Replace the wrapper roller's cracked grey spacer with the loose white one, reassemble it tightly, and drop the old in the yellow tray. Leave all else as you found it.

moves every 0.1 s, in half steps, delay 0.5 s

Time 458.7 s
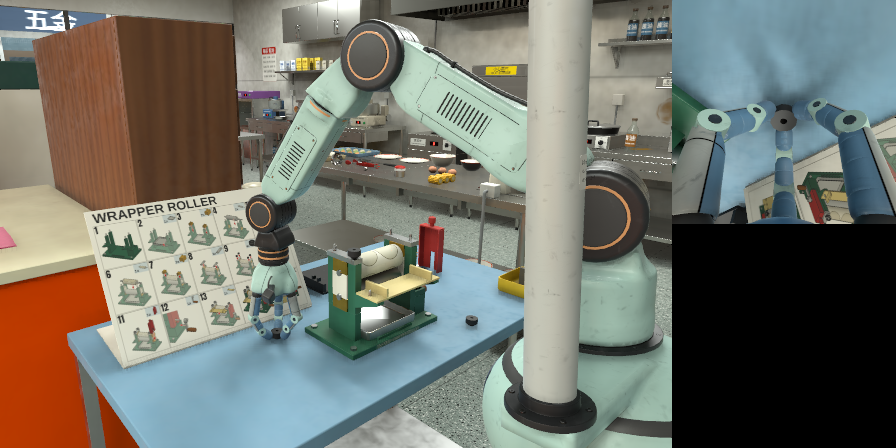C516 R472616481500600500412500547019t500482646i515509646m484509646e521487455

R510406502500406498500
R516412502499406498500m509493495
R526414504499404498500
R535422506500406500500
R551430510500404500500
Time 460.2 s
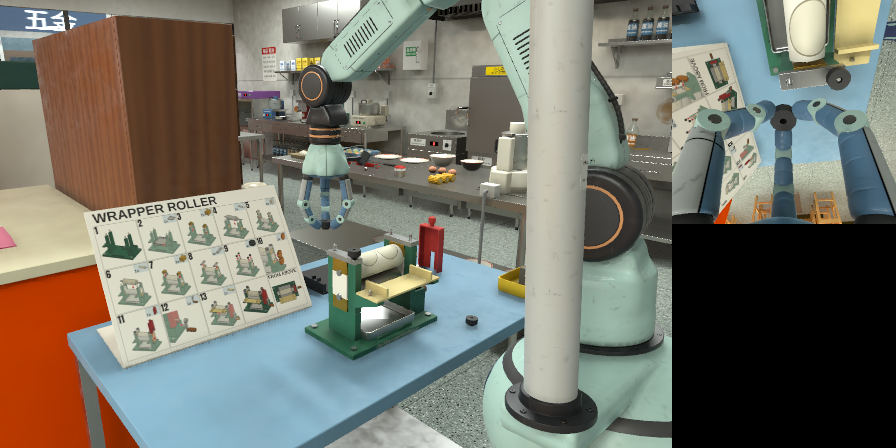C516 R500563486499600500517500401020t500482646i515509646m484509646e557453440

R500500500500500500500
hold
hold
R500502500
R500506498
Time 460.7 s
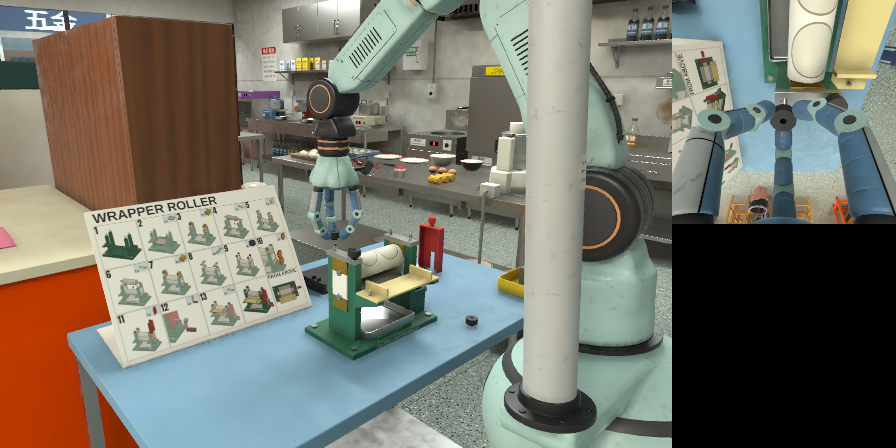C516 R501567486500600500522500403020t500482646i515509646m484509646e556454442

R502512499
R502518500
R500522500
R498520500
R500512500
hold
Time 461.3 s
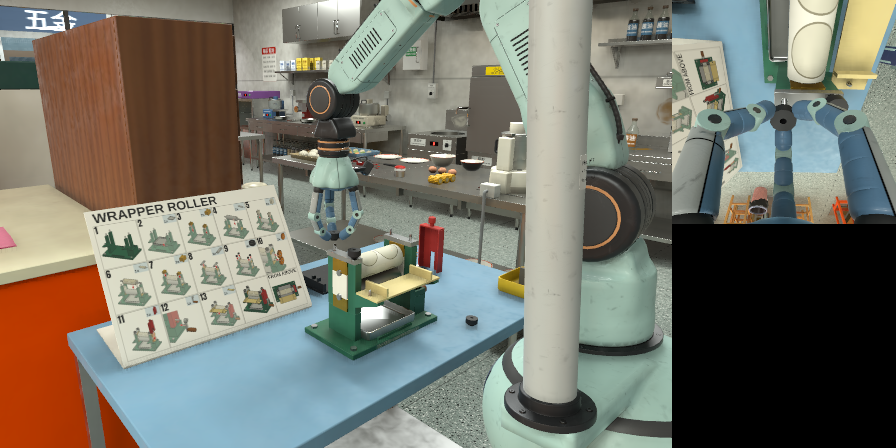C516 R501568486500600500522500402020t500482646i515509646m484509646e556455442

Ri491492495m508494496
hold
R498502500500508500500
R498500501500546500500
R499500504500588500500
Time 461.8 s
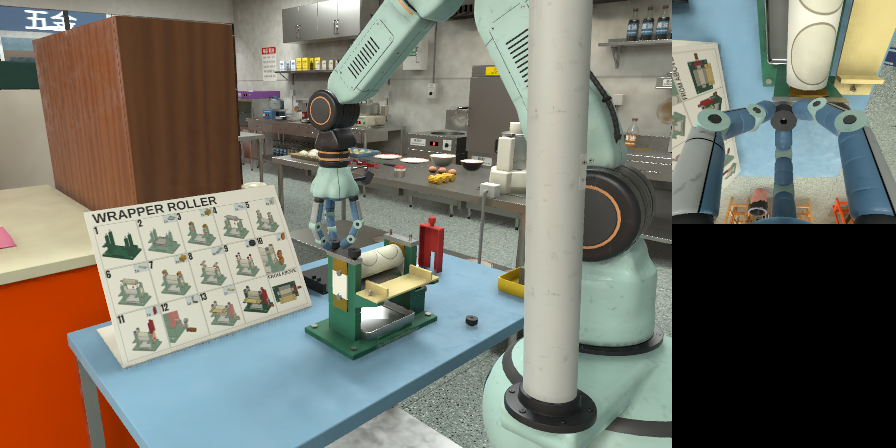C516 R501572486500600500522500402019t500482646i515509646m484509646e554456443

R499500504500608500500
R499500504502610500500
R499500504502612500500i489494495m507492496
R500500502501612502500
R500500502500612502500
